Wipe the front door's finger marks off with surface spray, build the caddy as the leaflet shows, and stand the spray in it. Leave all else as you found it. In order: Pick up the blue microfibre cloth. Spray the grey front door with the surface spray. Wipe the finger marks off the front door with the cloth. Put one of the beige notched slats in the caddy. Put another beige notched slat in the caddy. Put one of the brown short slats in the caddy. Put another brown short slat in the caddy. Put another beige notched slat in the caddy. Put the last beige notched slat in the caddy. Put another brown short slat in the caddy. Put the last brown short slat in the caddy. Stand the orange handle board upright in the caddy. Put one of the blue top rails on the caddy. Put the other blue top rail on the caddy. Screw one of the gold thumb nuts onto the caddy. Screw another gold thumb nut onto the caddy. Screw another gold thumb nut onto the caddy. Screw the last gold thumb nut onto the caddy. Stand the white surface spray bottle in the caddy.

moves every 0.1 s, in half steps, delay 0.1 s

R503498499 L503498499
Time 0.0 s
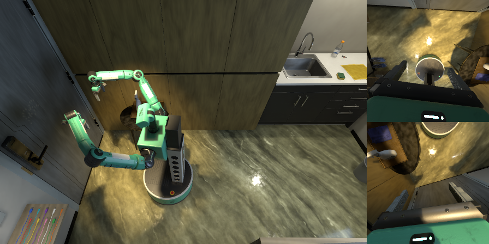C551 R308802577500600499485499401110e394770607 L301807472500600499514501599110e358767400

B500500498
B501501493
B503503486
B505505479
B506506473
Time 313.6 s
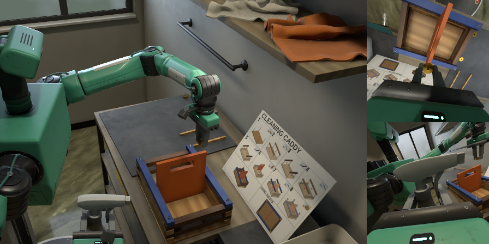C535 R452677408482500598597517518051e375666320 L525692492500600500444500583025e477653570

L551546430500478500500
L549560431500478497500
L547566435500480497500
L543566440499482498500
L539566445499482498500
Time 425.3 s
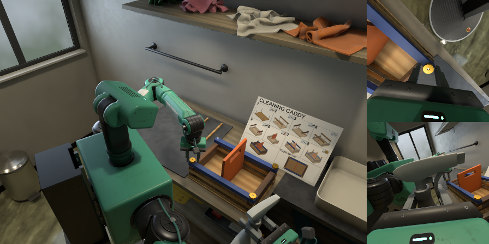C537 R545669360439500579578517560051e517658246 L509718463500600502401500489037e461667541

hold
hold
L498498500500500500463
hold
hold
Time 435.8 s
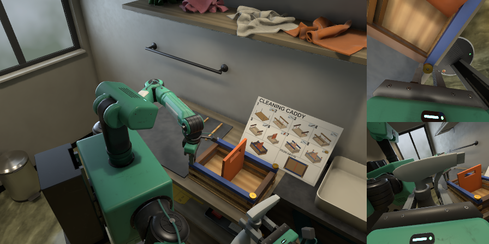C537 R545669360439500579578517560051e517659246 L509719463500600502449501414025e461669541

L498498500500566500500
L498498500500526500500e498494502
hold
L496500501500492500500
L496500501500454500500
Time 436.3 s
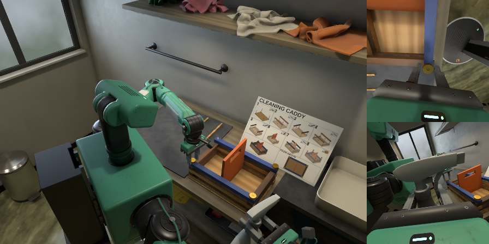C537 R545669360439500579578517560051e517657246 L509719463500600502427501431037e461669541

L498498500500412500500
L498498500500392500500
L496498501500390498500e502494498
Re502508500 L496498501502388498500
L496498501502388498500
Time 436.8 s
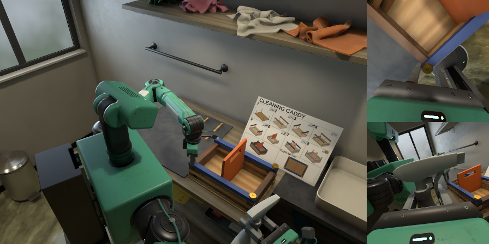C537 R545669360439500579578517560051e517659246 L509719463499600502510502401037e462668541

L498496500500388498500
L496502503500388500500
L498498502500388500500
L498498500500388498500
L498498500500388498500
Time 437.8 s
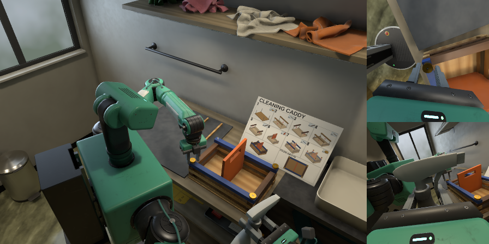C537 R545669359439500579578517560051e517658246 L509718463499600502583499556037e462667541

L496500501500388500500
L498500500500388498500
L498498500502390498500e498492502
L496498501502388500500
L498498500500386498500
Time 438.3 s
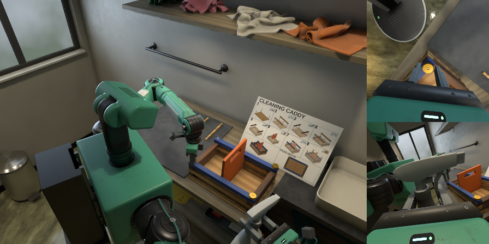C537 R545669360439500579578517560051e517657246 L509718463499600502496498600037e462667541

L498500500500386498500
L498498500500388498500
L496500501502390500500e504496499
L496500501502390500500
L498498500500388498500
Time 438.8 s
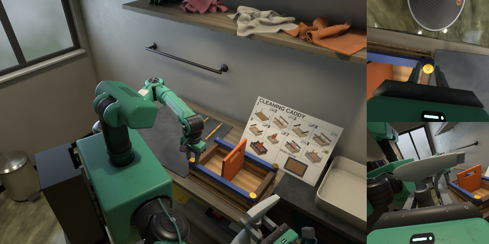C537 R545669360439500579578517560051e517658246 L509719463499600502412498548037e462667541

L498498500500388498500
L496498503500396500500e500492498
L498498500500434500500
L498498500500474500500
hold
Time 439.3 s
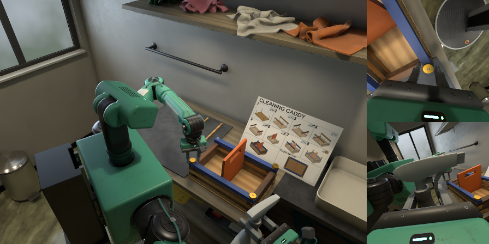C537 R545669360439500579578517560051e517658246 L509718462499600502402500478037e461666541

L496500501500500500463
hold
hold
L498498502
hold
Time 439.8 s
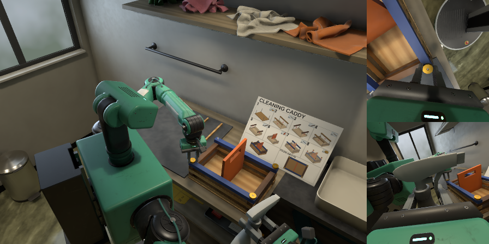C537 R545669360439500579578517560051e517658246 L509718462499600502402499478026e461666541

hold
L498498502500546500500
L498498502500592500500
L498498500500612500500
L498498500498612500500
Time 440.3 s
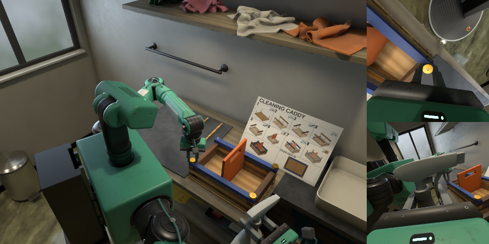C537 R545669360439500579578517560051e517658246 L509718463499600502405499530025e461667541

L500498500498612500500e500498500
L500498500500612502500
L500498500500614500500
L500498500500612500500
L500498500500612500500e502498500
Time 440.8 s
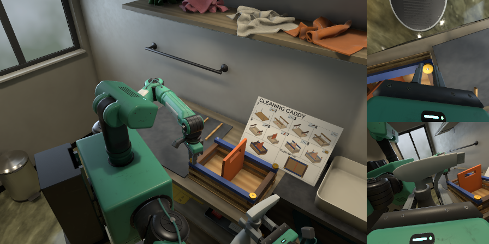C537 R545669360439500579578517560051e517658246 L509718463500600502477498597025e461668541

L500498500498612502500
L500498500498610502500
L500498500500610500500
L500498500498610500500e500500500
L500498500498612500500
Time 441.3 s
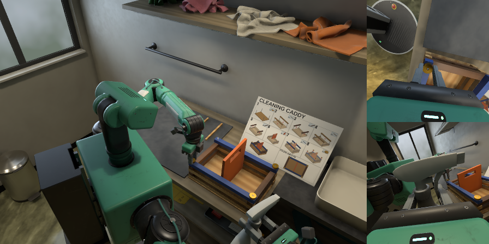C537 R545669360439500579578517560051e517658246 L509718463499600502571499570025e462668541

L500498500498612500500
L500498498498612500500e498500502
L500498498498612502500
L500498498498612502500
L498498498498612502500
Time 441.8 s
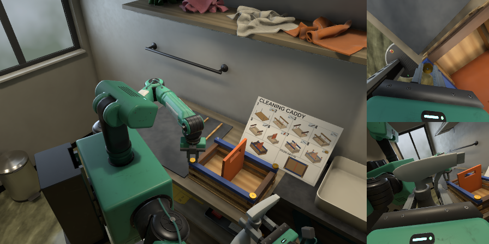C537 R545669360439500579578517560051e517657246 L509719463500600502597501475025e462668541

L498498498498612502500e498500502
Re502508500 L498498498498610502500
L498498498498612502500
L498498500500612502500
L498498500500612502500e502498500
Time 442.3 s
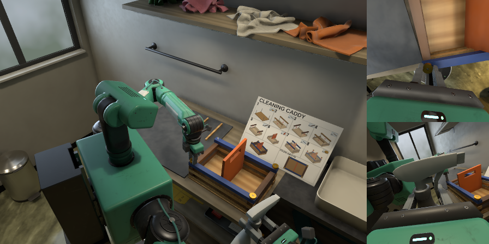C537 R545669360439500579578517560051e517658246 L509719463500600502529502404025e461669541

L498498500500612502500
L498498500500614502500
L498498500500612502500
L498498500500606502512e500498502
L498498500500566500500
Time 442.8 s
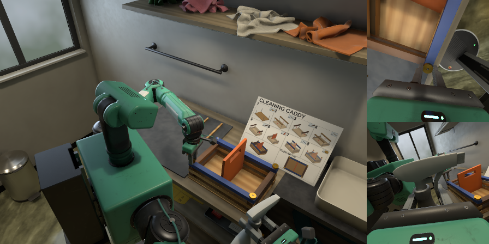C537 R545669360439500579578517560051e517658246 L509719463500600502434501425037e462669541

L498500500500526500500
L496500501
L496498501500492500500
L496498501500454500500
L498498500500414498500
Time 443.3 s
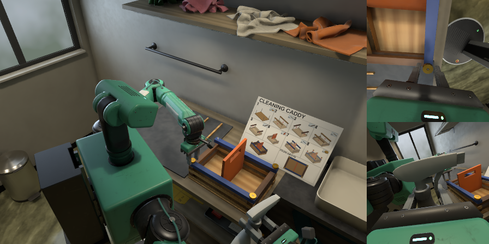C537 R545669360439500579578517560051e517658246 L509719463499600502436501423037e462669541

L498498500500392498500
L496498501500388498500e502494498
L496498501500386500500
L498496500500390500500
L498498502500388498500
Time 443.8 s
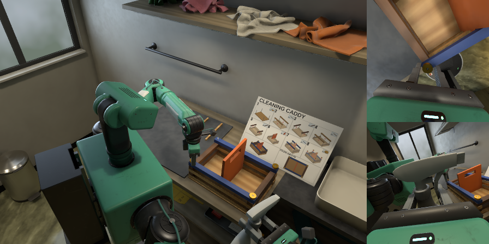C537 R545669360439500579578517560051e517659246 L509718462499600502531502405037e462668541

L496500501500388498500
L496500501500388500500e500494500
L498498500502388500500
L498498500502390498500
L496500501500388498500
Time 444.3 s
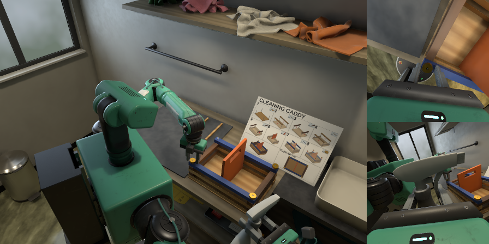C537 R545669360439500579578517560051e517658246 L509718462499600502597501477037e462668541

L496498501500388498500
L498498500500388498500e500494500
L498498500502388498500
L498498502502388500500
L496498501500390500500
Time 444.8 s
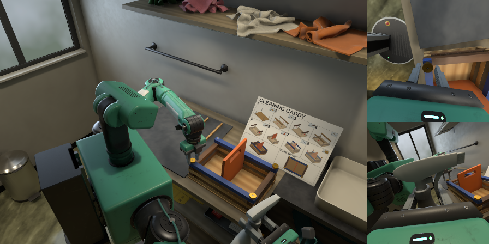C537 R545669360439500579578517560051e517658246 L509718463499600502569499572037e462667541

L496500501500390498500
L496500501500390498500e498496500
L498498500500388498500
L498498500502388498500
L498500500502388500500
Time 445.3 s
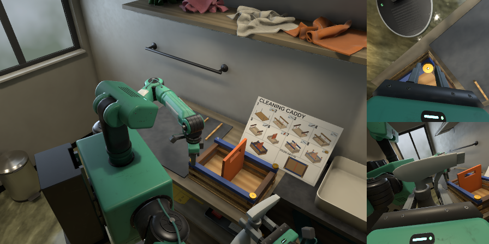C537 R545669360439500579578517560051e517658246 L509718463500600502475498597037e461667541

L498500500500388500500e500496502
L498498500500388498500
L496498501502388498500
L496498501500388498500
L498498500500388500500e500494500
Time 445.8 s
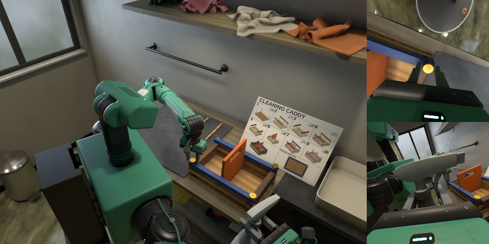C537 R545669360439500579578517560051e517658246 L509718462500600502404499528037e461667541

L498498502500396500500
L498498500500434500500
L496500501500476500500
hold
L496500501500500500463
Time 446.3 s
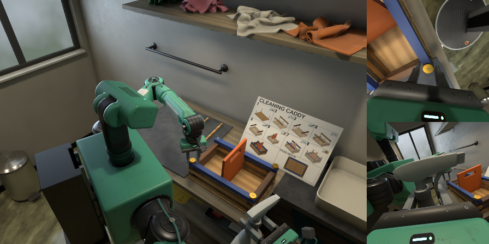C537 R545669360439500579578517560051e517658246 L509718463499600502402500478037e461666541

hold
L498498500
hold
hold
hold
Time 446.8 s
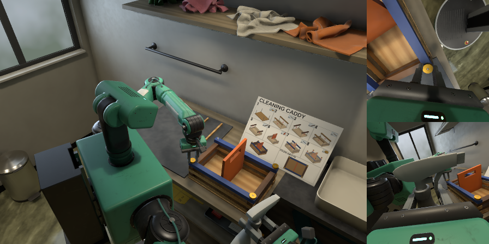C537 R545669360439500579578517560051e517658246 L509718463499600502402499478025e461666541

L498498500500546500500
L498498500500592500500
L498498500500612500500
L498498502498608500500e500500500
L498498500500478500500
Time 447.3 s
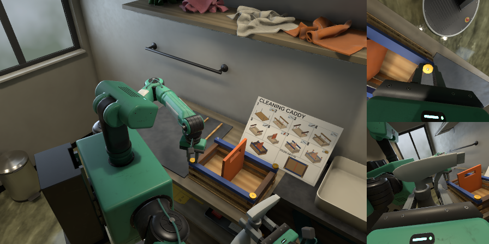C537 R545669360439500579578517560051e517658246 L509718463499600502412498547025e461667541

hold
hold
hold
hold
L498498500500496500517
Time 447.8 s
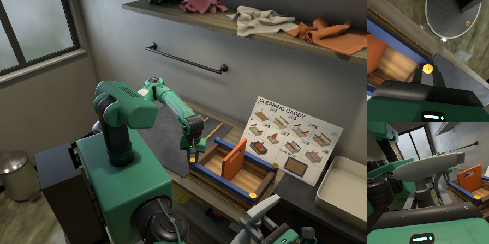C537 R545669360439500579578517560051e517658246 L509718463499600502402498521025e462666541

hold
hold
hold
hold
hold
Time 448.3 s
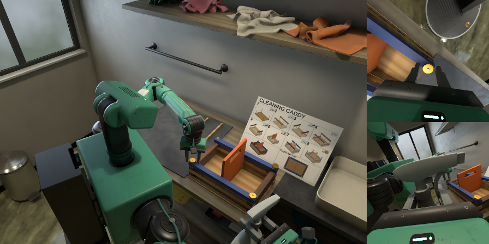C537 R545669360439500579578517560051e517658246 L509718462499600502402498520042e462666541

L493474521500496498500
L488452544500492498500
L481462576498486498500
L478488598498482498500
L476502613498478498500
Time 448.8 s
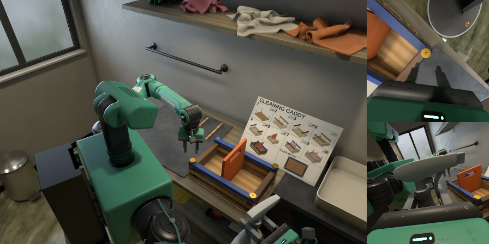C537 R545669359439500579578517560051e517658246 L506712477500600501401500510042e445664546

L476504615500478498500
L478504612500480500500
L478504612500480500500e404502504
L476504613500478500500e411498499
L476502611502478500500e421500497
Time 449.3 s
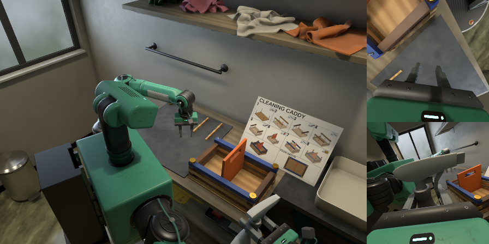C537 R545669360439500579578517560051e517658246 L500713507500600499400500491042e417666549

L476502613502478500500e432502494
L476504613502480500500
L478504612502480500500
L478502610502478500500
L478502612500478500500
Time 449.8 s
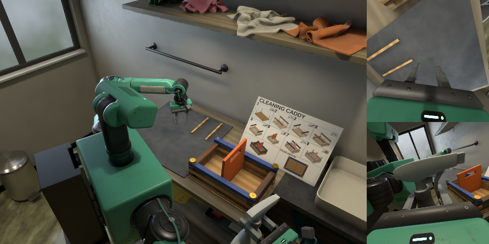C537 R545669360439500579578517560051e517658246 L494714537500600500404500471042e402666547

L476502613500480500500
L476504613502480500500
L476504613502478500500
L478502610502478500500
L478502610502480500500e505496503
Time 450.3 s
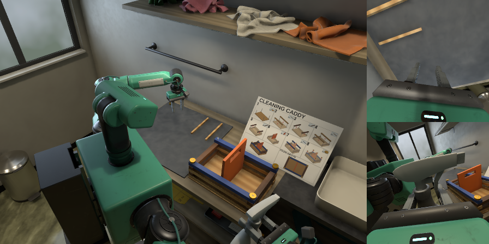C537 R545669360439500579578517560051e517658246 L488716567500600499412500453042e398667546

L478502612502480500500e513494504
L478502612502478500500e521498505
L480504610502478500500e531500508
L480504610502480500500
L478502612502480500500
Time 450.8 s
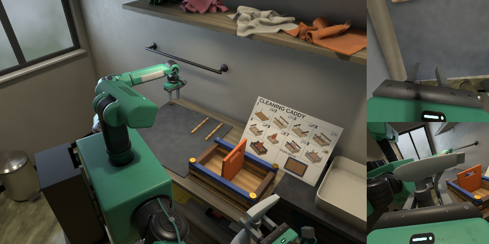C537 R545669360439500579578517560051e517658246 L482717597500600500422500437042e404667547

L479502608502480500500
L483502593502482500500
L487502575502486500500
L491508552502490500500
L495518537502492500500
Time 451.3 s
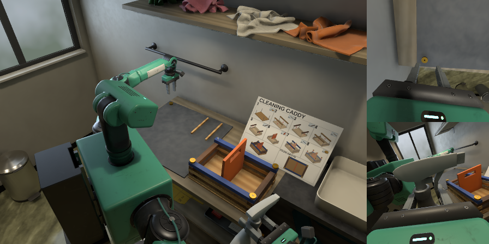C537 R545669360439500579578517560051e517658246 L477718620500600499432500426042e417667549

L499534520
L499542508
L500530500
L500512498
hold
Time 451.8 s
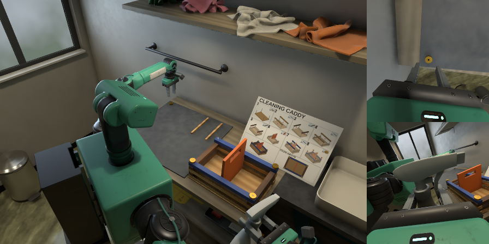C537 R545669360439500579578517560051e517658246 L477726623500600500434500425042e420670549

hold
hold
hold
hold
hold
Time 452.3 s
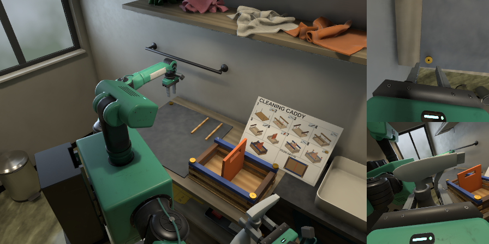C537 R545669360439500579578517560051e517658246 L477726623500600500434500425042e420670549

L499496496
hold
hold
hold
L496528499
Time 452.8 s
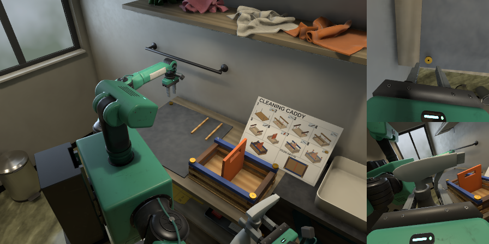C537 R545669360439500579578517560051e517658246 L477726623500600500434500425042e420670549

L492558499500500502497
L488574500
L490566501
L494546501
L498526498
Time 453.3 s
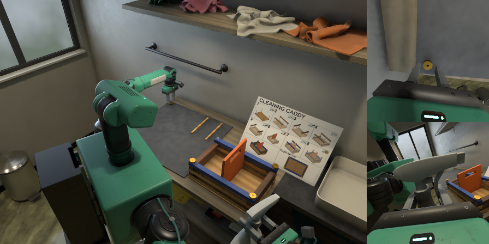C537 R545669360439500579578517560051e517658246 L475742623499600500434499425039e421676548

L498514498
L498512498
hold
hold
L498498498
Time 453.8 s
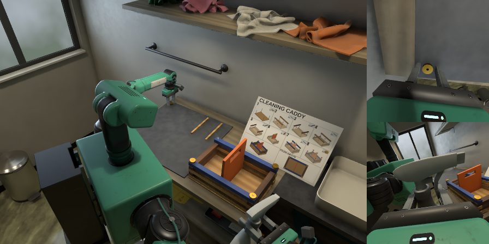C537 R545669360439500579578517560051e517658246 L475745623499600500434500425039e421677548

hold
L498498498500500500461
hold
hold
hold
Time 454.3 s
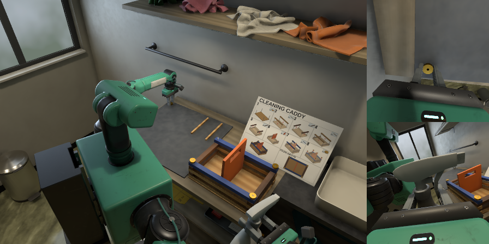C537 R545669360439500579578517560051e517658246 L475745623499600500434499425025e421677548

hold
hold
L500452498
L500408498
L498388498
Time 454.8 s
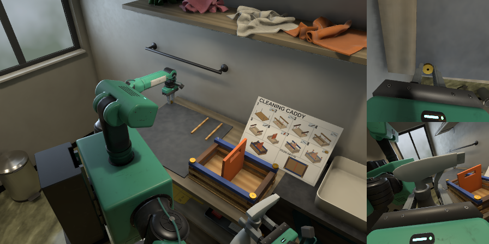C537 R545669360439500579578517560051e517658246 L475736623499600500434500425025e420673548

L498388498
Re504502501 L498390498e504454501
L498398498
L498436498
L500476498
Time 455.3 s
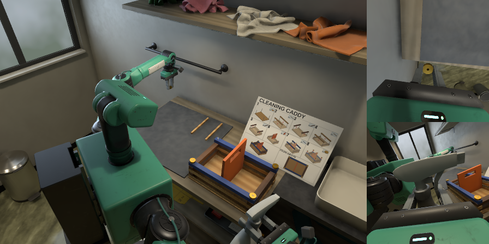C537 R545669360439500579578517560051e517658246 L475711623499600500434500425025e420664549

hold
hold
hold
hold
L520496457500502500500
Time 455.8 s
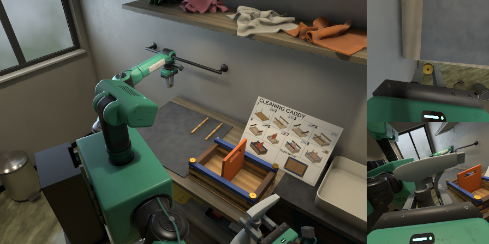C537 R545669360439500579578517560051e517658246 L475711623499600500434499425025e420664549

L540498417500506500500
L548496400500508500500
L552496397500508498500
L554496399498508498500
L552498399498508498500
